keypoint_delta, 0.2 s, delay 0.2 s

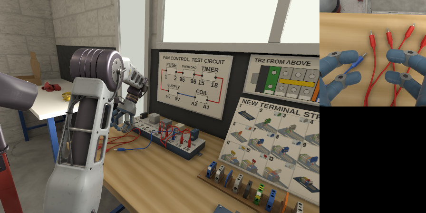R -184 357 685, -36 81 -45, -78 0 62, 38, tips 18 -27 131, 18 27 130, -18 26 130, -18 -26 130. Base. Camera 1246, 2 32 95, 100 -5 0

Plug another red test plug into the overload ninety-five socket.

R489540513496466467495466450t500500500m500500500r500499500 B500500500
